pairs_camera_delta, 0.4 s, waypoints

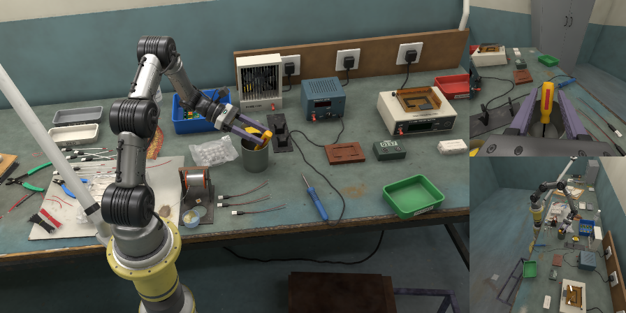R 81 -61 1253, 89 45 -8, -39 65 -65, 41. Camera 942, -7 -73 -68

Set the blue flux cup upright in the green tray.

position x=-13 y=-9 z=-2 rotation rx=+0.0 ry=-0.1 rz=+0.0 grip=+1
